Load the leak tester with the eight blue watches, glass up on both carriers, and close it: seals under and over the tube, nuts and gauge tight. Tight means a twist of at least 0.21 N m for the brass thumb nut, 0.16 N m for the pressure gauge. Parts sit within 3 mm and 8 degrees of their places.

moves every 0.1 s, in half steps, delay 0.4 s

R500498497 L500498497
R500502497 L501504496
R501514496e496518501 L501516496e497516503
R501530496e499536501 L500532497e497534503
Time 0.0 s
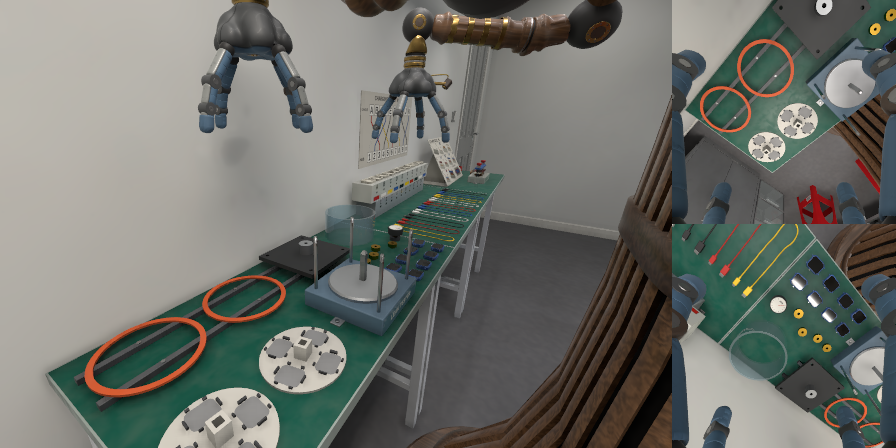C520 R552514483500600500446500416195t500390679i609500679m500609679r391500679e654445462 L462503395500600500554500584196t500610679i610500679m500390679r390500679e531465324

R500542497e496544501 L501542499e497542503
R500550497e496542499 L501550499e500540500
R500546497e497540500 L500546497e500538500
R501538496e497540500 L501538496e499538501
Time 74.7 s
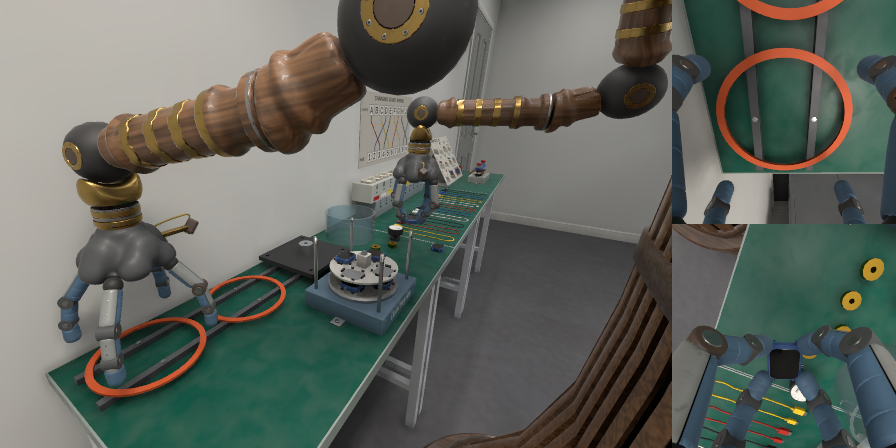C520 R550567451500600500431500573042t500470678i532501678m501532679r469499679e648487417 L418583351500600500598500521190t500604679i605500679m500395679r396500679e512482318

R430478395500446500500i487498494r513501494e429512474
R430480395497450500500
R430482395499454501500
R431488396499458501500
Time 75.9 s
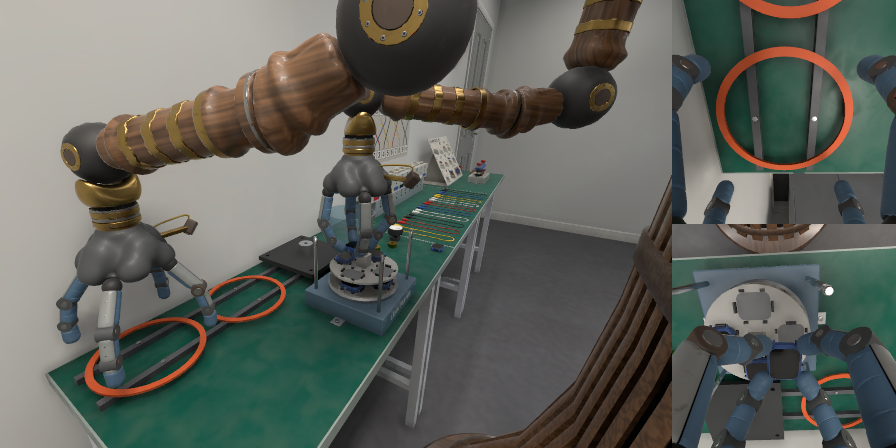C520 R507565388501600500402501481042t500469678i532500678m501531679r469499679e610491399 L417584351500600500598500521190t500604679i605500679m500395679r396500679e512482318

hold
hold
hold
hold
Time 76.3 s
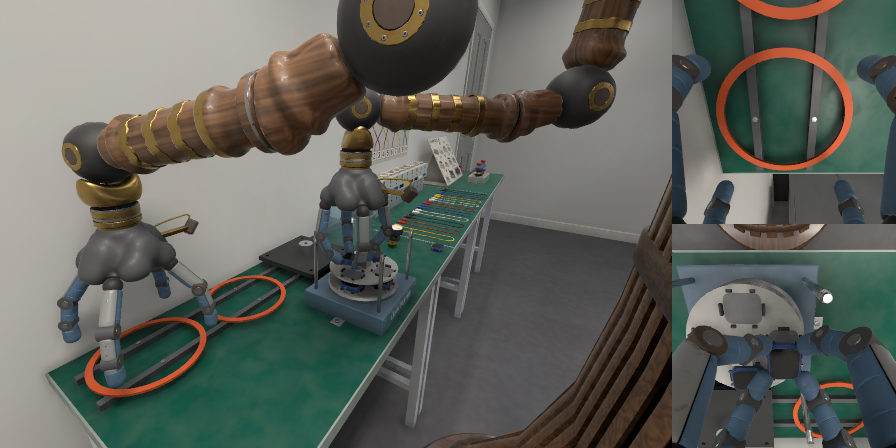C520 R507568388500600500402500480042t500469678i532500678m501531679r469499679e611491399 L418583351500600500598500521190t500604679i605500679m500395679r396500679e512482318

R506498503
hold
hold
hold
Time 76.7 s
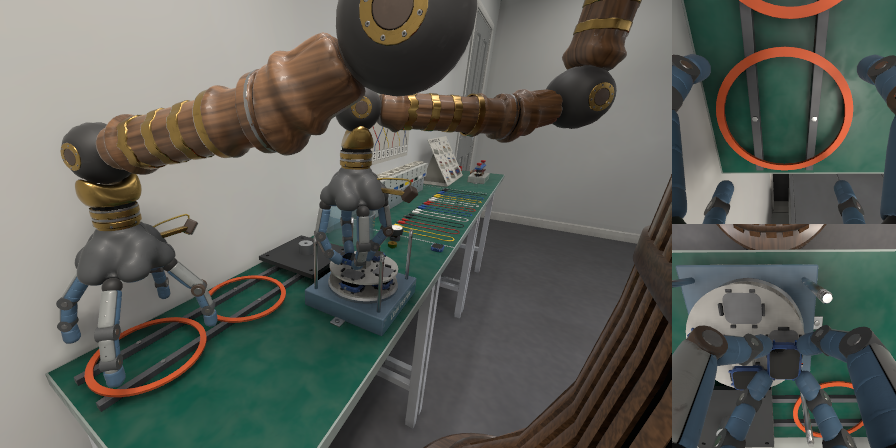C520 R507568388500600500402500480042t500469678i532500678m501531679r469499679e611491399 L418584351500600500598500521190t500604679i605500679m500395679r396500679e512482318

R503510500500498500500
R501522499
R501526499500498500500
R503524500501498501500
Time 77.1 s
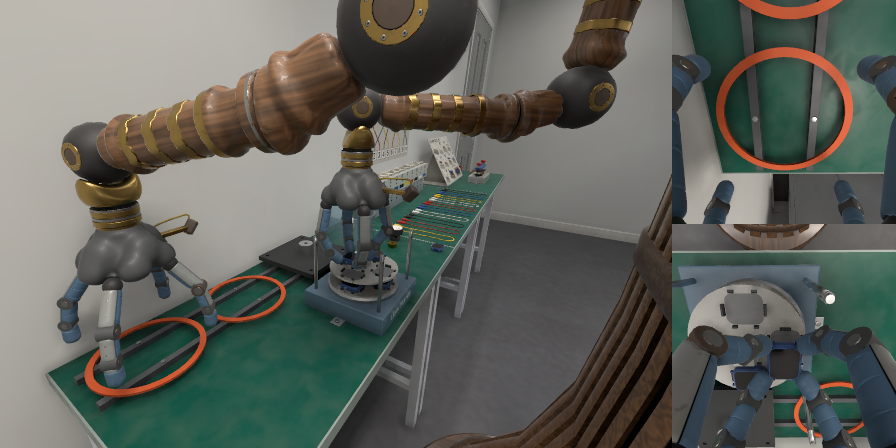C520 R507567388500600500402500480042t500469678i532500678m501531679r469499679e611492399 L418584351500600500598500521190t500604679i605500679m500395679r396500679e512482318

R503518500501498501500
R503512500
hold
hold
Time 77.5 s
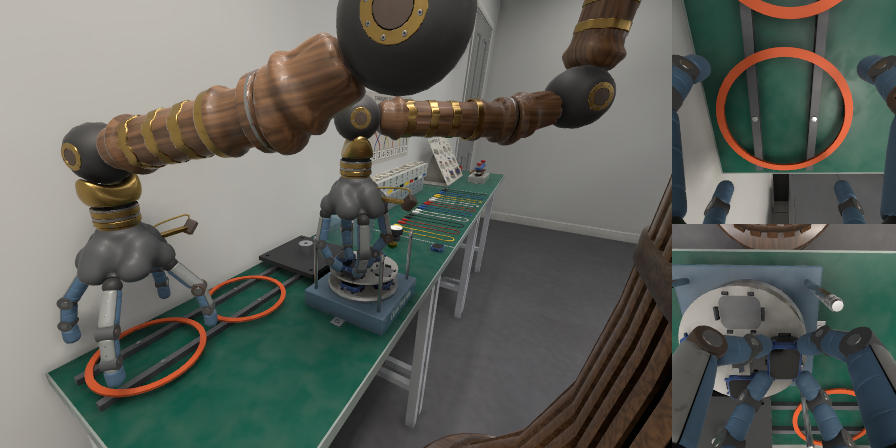C520 R507572388500600500402500478042t500469678i532500678m501531679r469499679e610491399 L418584351500600500598500521190t500604679i605500679m500395679r396500679e512482318

Rt500506498i490498496m499490496r510501496
R501498501t500502499i496499499m500496499r503500499
Rt500499500i501500500m500501500r499500500
Ri501500500m500501500r499500500
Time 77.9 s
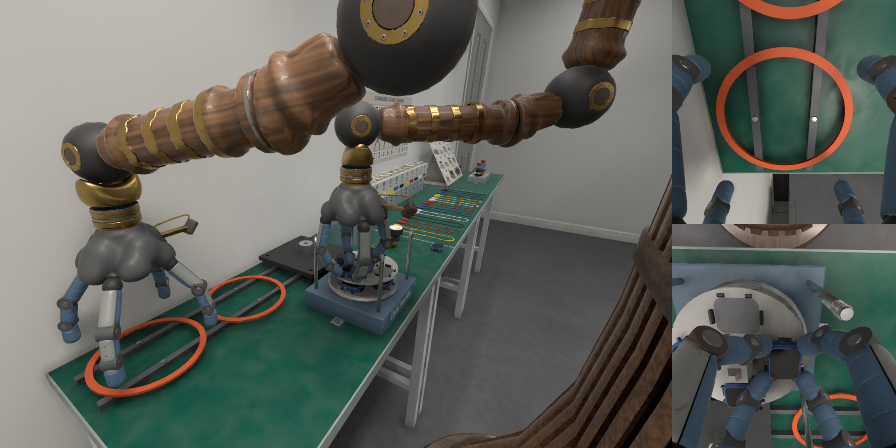C520 R507575388500600500403500477043t500469679i532500679m501532679r469499679e610491399 L418584351500600500598500521190t500604679i605500679m500395679r396500679e512482318

R503498500t500499500i502500500m500502500r498500500
R503494500t500498500i502500500m500502500r497500500
R503482500t500496500i503500500m500504500r496501500
R504464501500504500500
R506434503500518500500m499502500
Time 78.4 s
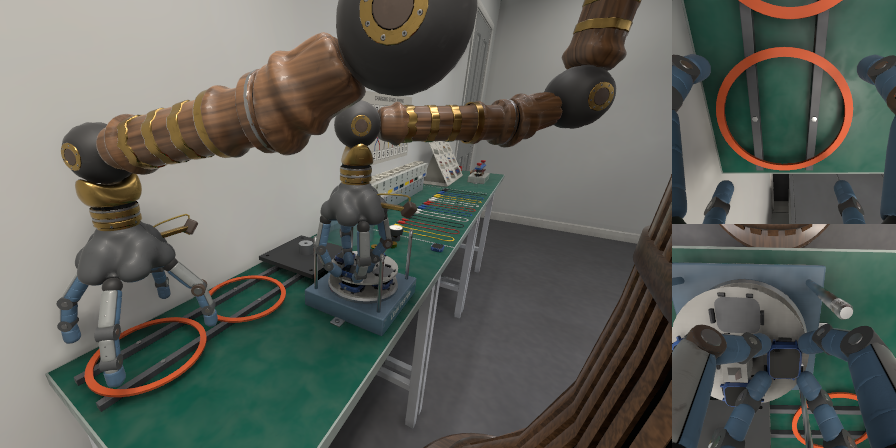C520 R507574388500600500403500478046t500467679i534500679m501533679r468498679e610491399 L418584351500600500598500521190t500604679i605500679m500395679r396500679e512482318

R508408506500534500500
R520404517499546499500
R535414536499556499500
R556442560501568499500
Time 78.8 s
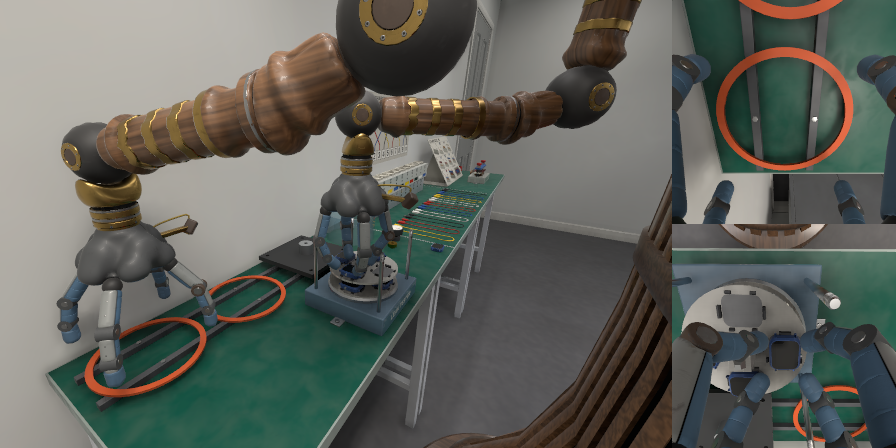C520 R507566388500600500401500484054t500464679i537500679m501537679r464499679e611492400 L418584351500600500598500521190t500604679i605500679m500395679r396500679e512482318

R572474578501578499500e558500550
R581504588499590499500
R584526591499598499500
R583540587500602500500
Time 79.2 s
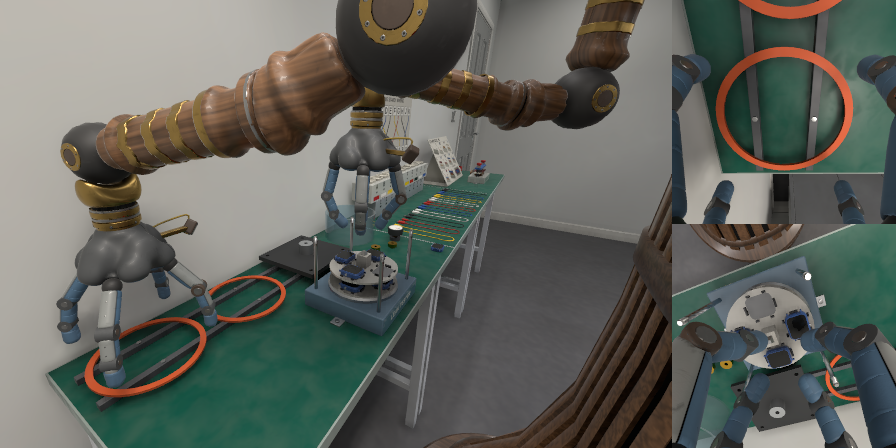C520 R514548396499600501404499527054t500464679i537500679m500537679r464499679e618492404 L418584351500600500598500521190t500604679i605500679m500395679r396500679e512482318

R579544583500602500500
R576546580500602500500e568486506
R574550578500602500500e559486498
R576552580500600500500e555488485
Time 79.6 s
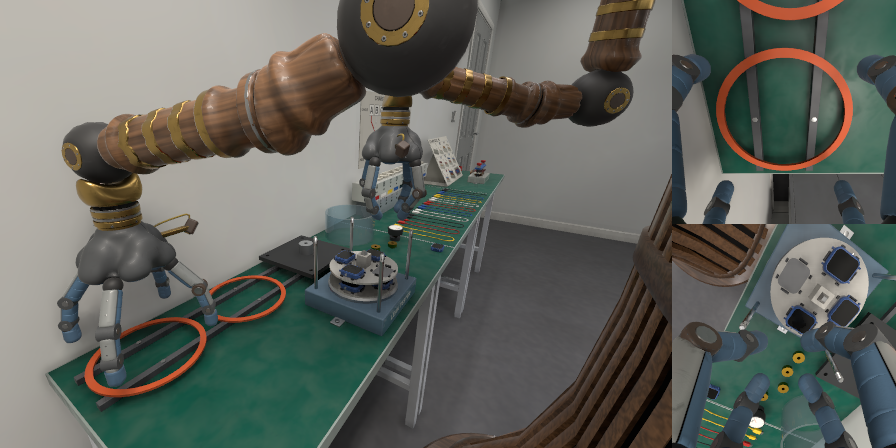C520 R530551413500600500439500579054t500464679i537500679m500537679r464499679e632491414 L418583351500600500598500521190t500604679i605500679m500395679r396500679e512482318

R579552583500600500500e545490475
R579552583501596501500e537492469
R579552583503592500500e527496468
R577552581501582499500e514498469
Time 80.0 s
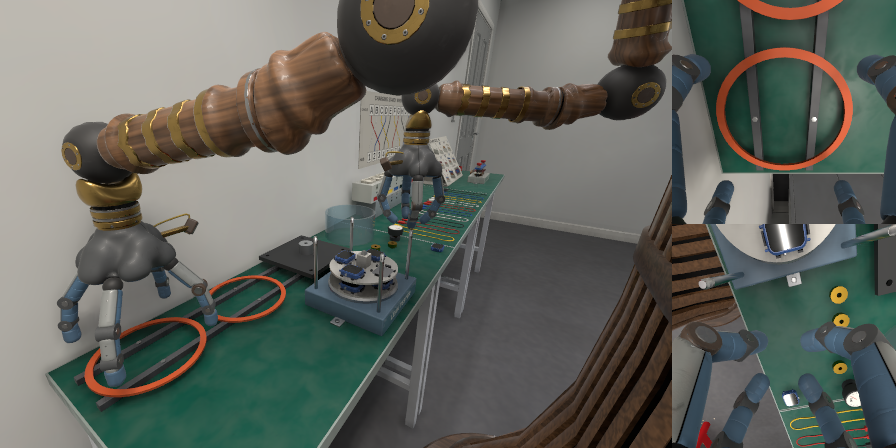C520 R549564434500600500524500597054t500464679i537500679m500537679r464499679e651487414 L418583351500600500598500521190t500604679i605500679m500395679r396500679e512482318

R576550580501570501500e506500472
R567544571501554501500e502500479
R556536557503538500500e494502489
R539524540503524500500e494502494
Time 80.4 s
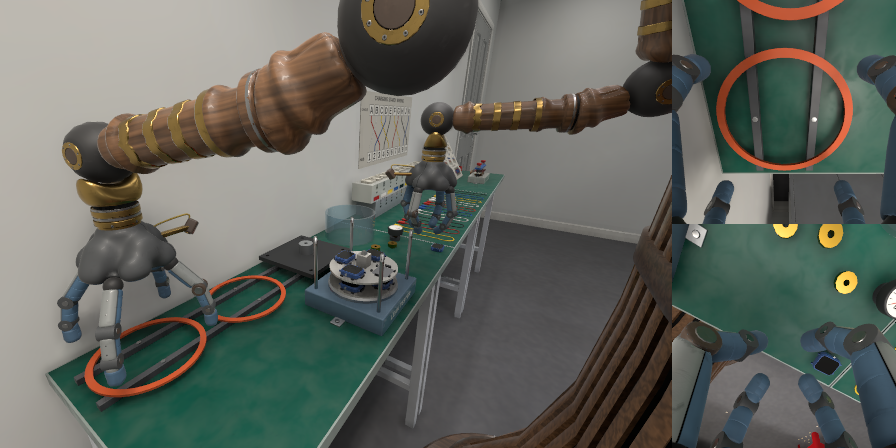C520 R564574450500600500577500563054t500464679i537500679m500537679r464499679e657486409 L418583351500600500598500521190t500604679i605500679m500395679r396500679e512482318

R524514524501512499500
R511504509501504499500
R503500500
hold
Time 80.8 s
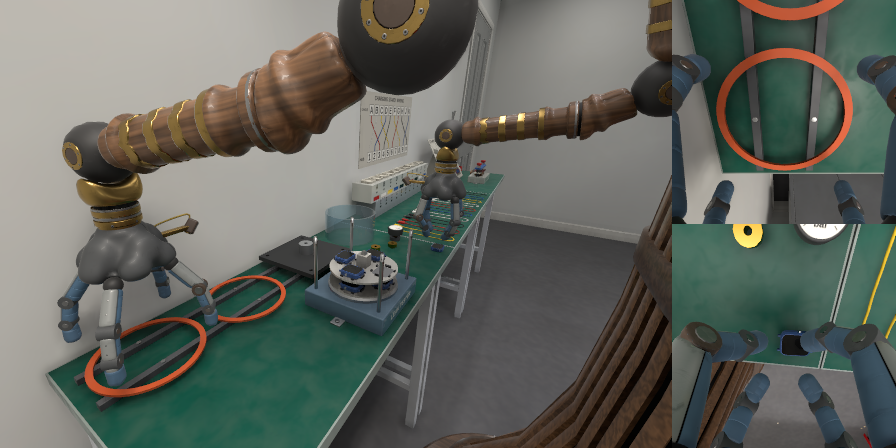C520 R578584466500600499596500528054t500464679i537500679m500537679r464499679e657486404 L418583351500600500598500521190t500604679i605500679m500395679r396500679e512482318

hold
hold
hold
R500498497
